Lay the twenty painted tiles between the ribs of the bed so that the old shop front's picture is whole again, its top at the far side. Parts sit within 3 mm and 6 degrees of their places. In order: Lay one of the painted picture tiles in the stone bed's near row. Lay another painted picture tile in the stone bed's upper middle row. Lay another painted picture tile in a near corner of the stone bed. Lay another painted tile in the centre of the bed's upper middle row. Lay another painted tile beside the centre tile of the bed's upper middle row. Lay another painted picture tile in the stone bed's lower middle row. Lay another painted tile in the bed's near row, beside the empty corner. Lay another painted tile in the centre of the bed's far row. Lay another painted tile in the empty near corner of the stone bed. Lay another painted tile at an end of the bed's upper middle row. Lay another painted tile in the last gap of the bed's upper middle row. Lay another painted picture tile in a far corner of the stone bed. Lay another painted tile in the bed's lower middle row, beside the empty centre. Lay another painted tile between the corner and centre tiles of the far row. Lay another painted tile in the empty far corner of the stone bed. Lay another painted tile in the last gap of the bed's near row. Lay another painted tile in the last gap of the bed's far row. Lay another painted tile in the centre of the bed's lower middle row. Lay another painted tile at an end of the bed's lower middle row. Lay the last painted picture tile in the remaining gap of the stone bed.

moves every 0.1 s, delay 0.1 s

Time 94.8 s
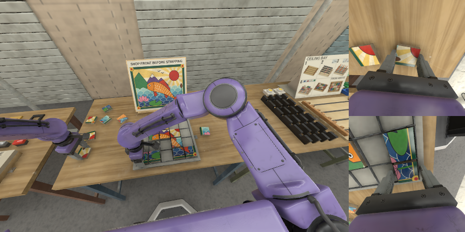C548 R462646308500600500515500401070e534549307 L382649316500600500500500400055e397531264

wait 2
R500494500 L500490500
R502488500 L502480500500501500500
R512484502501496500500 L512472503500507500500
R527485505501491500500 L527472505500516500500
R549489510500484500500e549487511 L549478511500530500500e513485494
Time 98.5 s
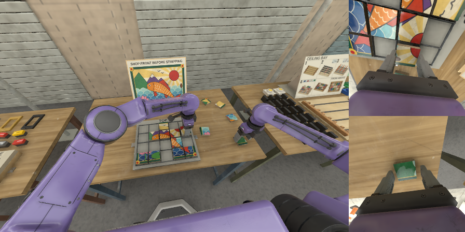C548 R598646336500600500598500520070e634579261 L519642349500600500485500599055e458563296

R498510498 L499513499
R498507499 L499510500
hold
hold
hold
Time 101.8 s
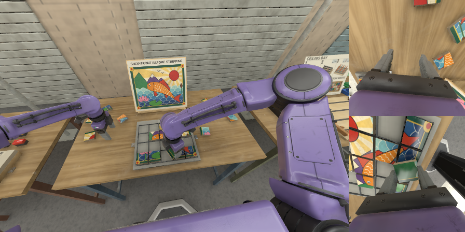C548 R499637313501600500555499416055e572542310 L410639341501600500493500600070e384556266

R424503482500526501500e427500492 L419504495500502501500
R428503483500525501500e431503488 L422504495
R441503487500520501500e445504487 L437504496
R457502491501515501500e462504489 L455503497
R476501496e480502493 L477501498
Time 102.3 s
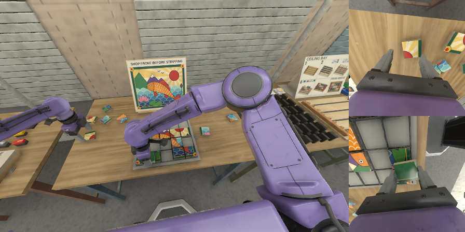C548 R469638305501600500522499402055e542543307 L377640338501600500495500600070e378562258

Re492501497 L491500500
R498501500500501501500
R500501500
hold
hold
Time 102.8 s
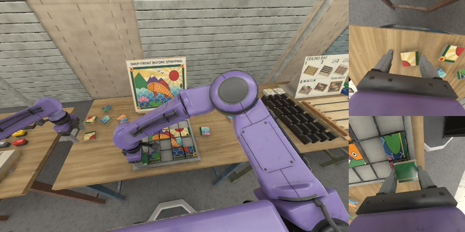C548 R463638304500600500515500401055e536544305 L370640338500600500495500600070e377563258

B504500500
B515500500
B531500500
B546500501
B555500501
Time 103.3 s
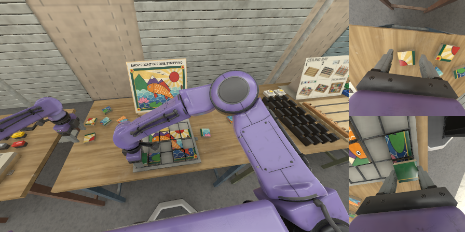C548 R463638305500600501515501401055e536544308 L370639339500600501495499600070e376563260

B557500501
B552500500
B542500501
B527500501
hold
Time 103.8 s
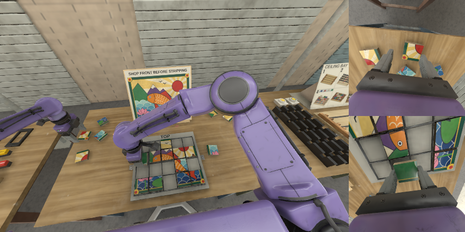C549 R463638304500600500515500401055e537544304 L371641337500600499495501600070e377562256

hold
L501498496
hold
hold
hold
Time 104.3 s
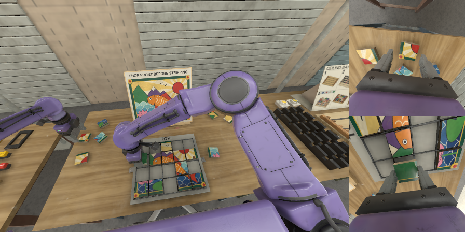C548 R463638304500600501515501401055e536544306 L370640338500600500495500600070e377563259

hold
hold
R501500499 L501503500
R501501501 L502507502
R501503503 L502511503500501500500
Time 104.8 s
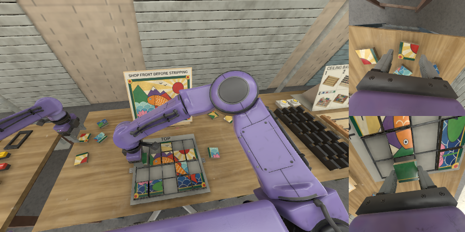C548 R463638304500600500515500401055e536544306 L371640338500600500495500600070e377563258

R501506503 L502511503
R501508501 L501511501
R501510500 L501511500
R501508500
hold
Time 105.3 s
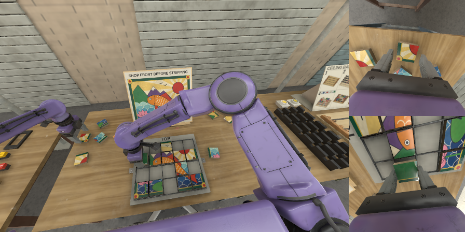C548 R463640305500600500515500401055e536545306 L371644339500600500496500600070e377564259

hold
hold
L500501500
hold
R500503500 L500504501
R500508499 L500508501
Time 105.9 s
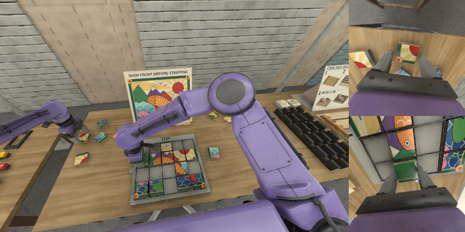C548 R463641305500600500515500401055e536545306 L371645339500600500496500600070e378564260

R500512499 L500511501
R500513499 L500510500
R500511500 L500508500
hold
hold
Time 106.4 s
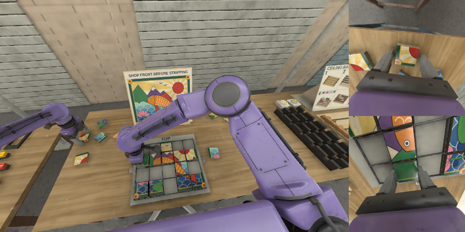C548 R463645304500600500515500401055e535547306 L371649339500600500496500600070e378565261

hold
R501501500500500500515 L500500500500500500476
hold
L500501500
hold
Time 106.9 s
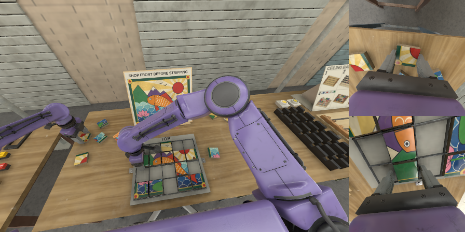C548 R463646305500600500515500401070e534547306 L371649339500600500496500600055e378565261

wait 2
R500494500 L501490500
R502488500500501500500 L503480500500499500500
R511484503500504501500 L513472499500496500500
R525486506500507500500e526484502 L527472497500492500500
R546490512500513500500e541480504 L548478496500485500500
R563493518500517500500e554478503 L567485495500479500500e504483500
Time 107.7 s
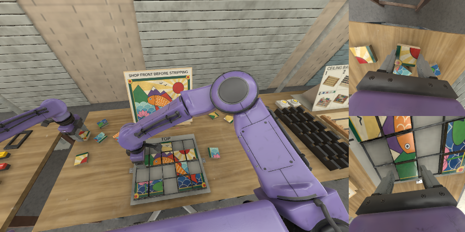C548 R467641305500600500511500401070e539543306 L375641339500600500492500600055e378562259

R575496521500521500500e562476500 L579492495500475500500e508482507
R579497522500522500500e565478496 L584496494499474500500e514480512
R580498521499522500500e566482491 L585498493500474499500e518478519
R580499521499522499500e566486487 L584499493500474499500e524476523
R580499521499522499500e566489483 L584499493500473499500e529476527
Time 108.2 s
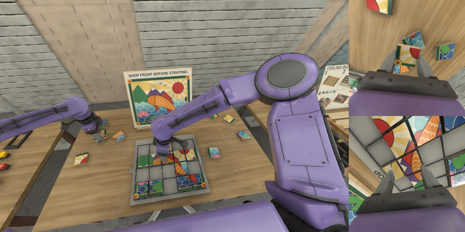C548 R495639314499600501483500401070e563535306 L405637337499600500460499592055e381554262

R580500522500522499500e565493479 L585499493499473499500e535476530
R580500522500523499500e564496475 L585500493499473499500e540476532
R580501522500523499500e562500472 L585500494500473499500e546477532
R580501522500523499500e559504469 L585501494500473499500e552478531
R579502522500522499500e555507467 L585501494500473499500e557481529
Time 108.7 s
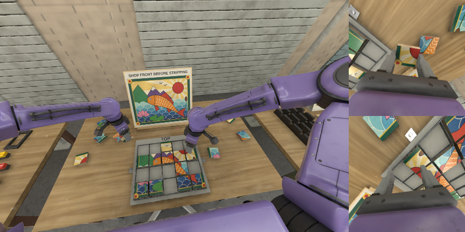C548 R528638323499600500452500412070e590533298 L440636334499600500428500570055e396544274

R580503521500522499500e551510465 L585501493500473499500e561484527
R580503521500522499500e546513465 L585502494500473500500e564487523
R580503522500522499500e541514466 L585502494500473499500e567491520
R580504522500523499500e535515468 L585503494500474499500e570495516
R581504522500523499500e529515471 L585503494501474499500e570498511
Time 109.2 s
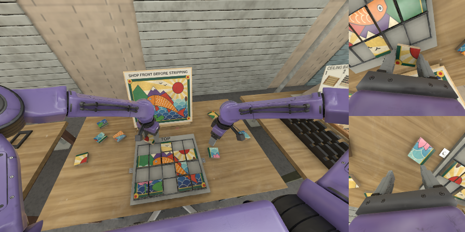C548 R561638332499600500427499432070e612538284 L475637332499600500407499537055e422538286

R581505522500522499500e524515475 L585504494501474499500e571503507
R580506522500522499500e519515481 L585504494501473499500e571508503
R577508521500521499500e514515487 L582505494500475499500e567513500
R563512517500518498500e509513494 L567506495500479499500e551517500
R546514513500513498500 L548507496500485499500e532518502
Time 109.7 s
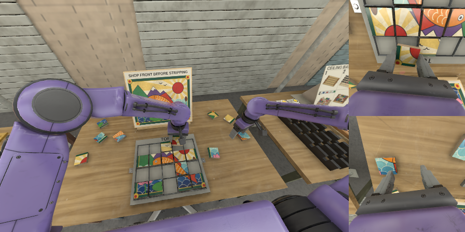C548 R593640342498600500409499458070e623545274 L510638330499600500400499499055e452540289

R526515507 L527509499e514516504
R512512504500503499500 L511510500e503512505
R503509501 Le499507504
hold
L500502500
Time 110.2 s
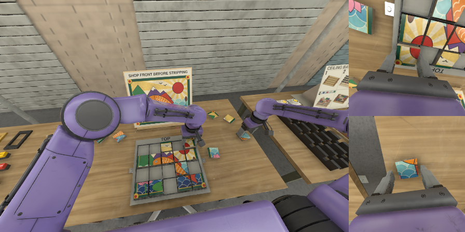C548 R606645345499600500405499469070e625549275 L523642329500600500401500486055e460546291

hold
hold
hold
hold
R499505499 L499505500
R498508499 L499510500e496507504
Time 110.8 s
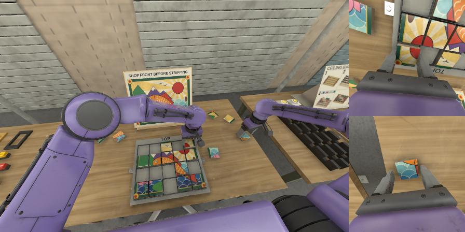C548 R605646345500600500405500469070e624549275 L522642329500600500401500486055e460547291

R498510499 L499513500e495510505
R498509500 L499512501e494510505
R499506500
L500504500
hold
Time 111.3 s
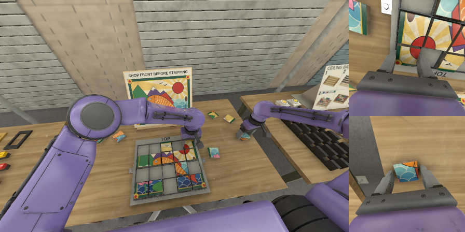C549 R605649344500600500405500469070e624550276 L522646329500600500401500486055e459550293

hold
hold
R500501500500500500476 L500501500500500500515
hold
hold
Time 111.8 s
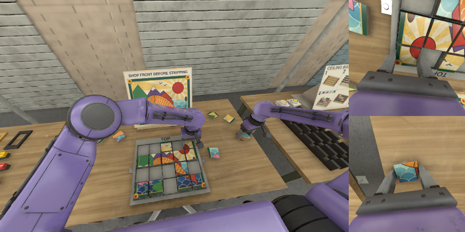C548 R605649344500600500405500469055e624550276 L522646329500600500401500486069e459551293

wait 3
R500490500 L499494500
R498480499500499500500 L497488499
R488472496500493500500 L487484498500503499500
R476472490500484499500e499486489 L473485495500507499500
R455478481500471499500e499489490 L451489493500514500500e452480498
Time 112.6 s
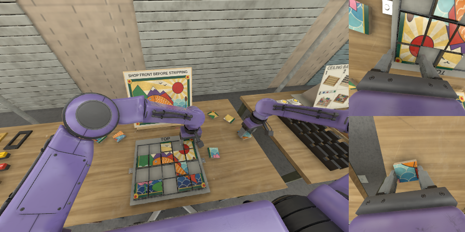C548 R604644344499600500406500467055e624548274 L521643329500600500401500487070e457548292

R439486475500459499500e499494495 L432493491500519500500e437480496
R428493470499452500500e497496502 L419496489500522500500e426483492
R424495468499448500500e494497509 L414497488500524500500e422486486
R423497467500448501500e489495517 L414498487499524501500e422492480
R423498467500448501500e483492523 L414499486499525501500e423497474
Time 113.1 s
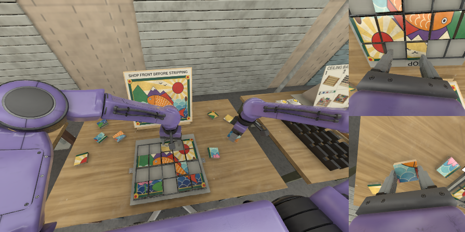C548 R581637334501600500437501422055e623545273 L495639325501600501401501512070e432541290

R424499468500448501500e476489530 L414500486499524501500e424502468
R423500468499448501500e469487536 L414500487500524501500e425507461
R423501468499447501500e461487539 L413501487500524501500e428511455
R422501467499447501500e454488541 L413502487500525501500e432516449
R422502467500448501500e448491541 L413502487500525501500e438521444
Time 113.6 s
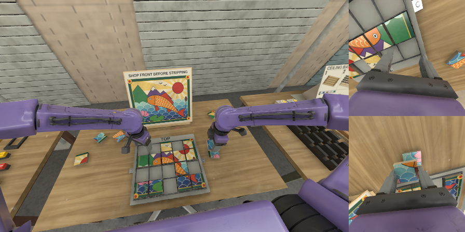C548 R549636321501600500508500400055e612540286 L459638320501600501411500546070e400542276

R422502467500448501500e443494540 L414503487500524501500e444526440
R422503467500448501500e438499538 L414503487500524501500e451531437
R422503467499448501500 L413504487499524501500e458535435
R422504467499448501500 L413504488499524501500e467539438
R422504468499448502500 L413506488499524501500
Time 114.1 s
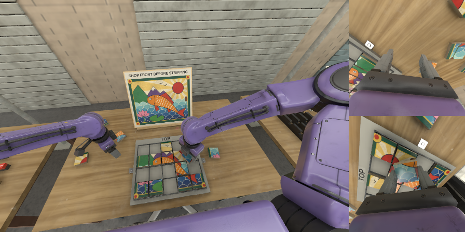C548 R517637307502600501575499434055e587537303 L424638314501600501433500574070e376554251

R422505468499448502500 L414508487500524501500
R426506469499450502500 L418510487500523501500
R439506474499459501500e443521509 L432513489500519502500
R456507481499471501500e461519506 L451516492499514502500
R475509490500484501500 L472516496
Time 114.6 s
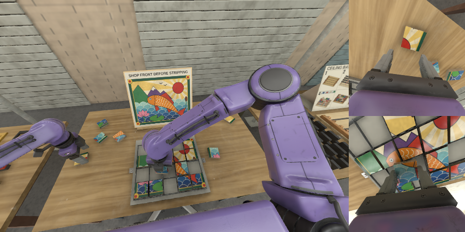C548 R487639294501600500600499500055e558544311 L390641309501600501461500592070e369570229

R489510496 L488514499
R497509499
hold
R500502500
hold
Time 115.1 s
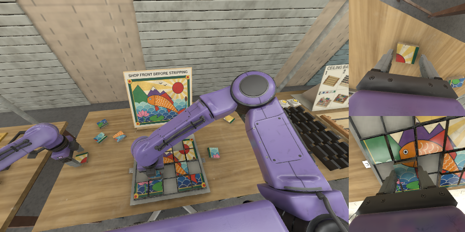C548 R480642291500600500599500514055e551548312 L383646308500600500467500594070e369572228

hold
hold
hold
R501506500 L501505500
R502511500 L501508500
R502514500 L501510500
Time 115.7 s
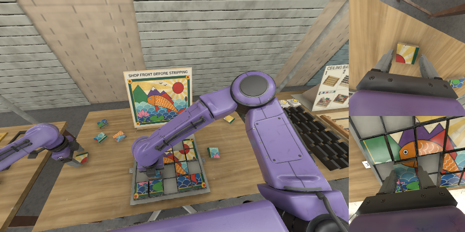C548 R481642292500600500599500514055e551548312 L383646308500600500467500594070e369572228

R501512500 L501508500
R500508500
L500503500
R500502500
hold
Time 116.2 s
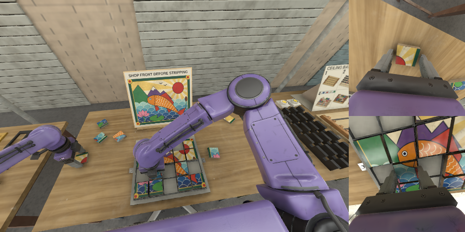C548 R481646292500600500599500514055e550550313 L383648308500600500467500594070e369572229

hold
R500501500500500500515 L500501500500500500476
hold
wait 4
R500494500 L501490500
R502488501 L503480500
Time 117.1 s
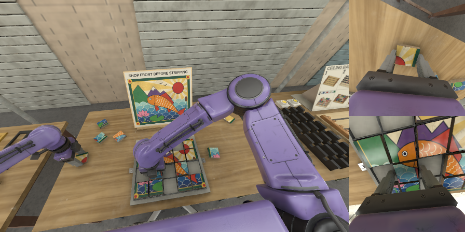C548 R481646292500600500599500514070e550550313 L383649308500600500467500594055e369572229

R509484509500503501500 L513473502501501500500
R520486519499507500500e530492500 L526474504500502500500
R535489537500514500500e547494501 L548480507500503500500
R549493551500519500500 L567486510500503500500
R558496561500522500500 L581492512500504500500
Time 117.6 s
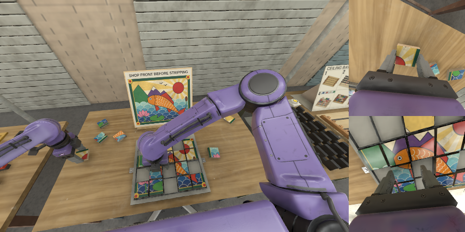C548 R486640297500600500600500508070e559547313 L390639310500600500468500595055e369569230

R561498563500523500500 L585496512e517460553
R561498563500523500500 L586498511500504499500e524463558
R560499563500523499500 L586499511500504499500e531468561
R560500563500523499500 L586499511500504499500e538472562
R561501564500523499500 L586500512500504499500
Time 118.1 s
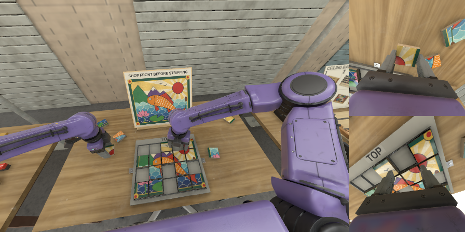C548 R510638323499600500597501475070e585548309 L424637314499600500473499596055e377554252

R562501564500523500500e536511487 L586501512500504499500
R561502564500523500500e528512490 L586501512500504498500
R561502564500523499500e521512493 L586502512500504499500
R561503564501523499500e512511497 L586502511500504499500
R560503564501523499500e506511500 L586504512500504499500
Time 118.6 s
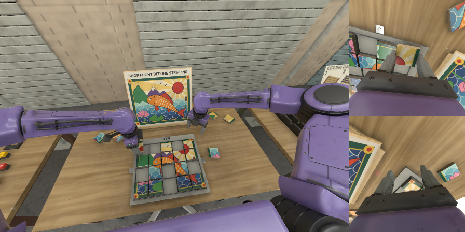C548 R535639350499600499583500444070e598552305 L459636320499600500479500598055e398545277

R561505564501523499500e500513504 L586504512501504499500
R560507564500523499500e493516509 L586504512501503499500
R557509561501522500500 L582505511501503499500
R546512550501518500500 L567506509501503499500
R533515535501513500500 L548507507
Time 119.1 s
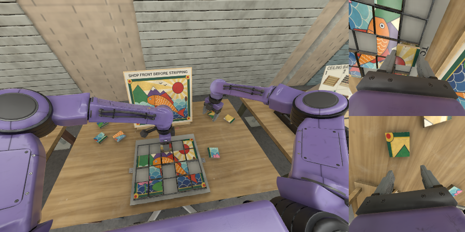C548 R560640376500600499560499420070e598559307 L494638324499600500484500599055e427547292

R517515520501507499500 L526508504e520511506
R506513509 L511509503e508510504
R499509503 L502507501500500499500e500506502
Le500501500
L500502500
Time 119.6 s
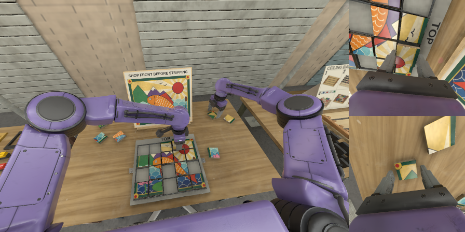C548 R569646385500600500551500414070e595564310 L507641326500600500486500599055e438551295

hold
L500501500
hold
hold
R499504500 L500504500
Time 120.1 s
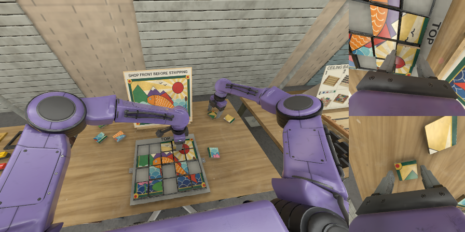C548 R569646386500600500551500414070e594564310 L507641326500600500486500599055e438551295

R499508499 L500507500
R498510499 L500509500
R499509500 L500509500
hold
L500503500
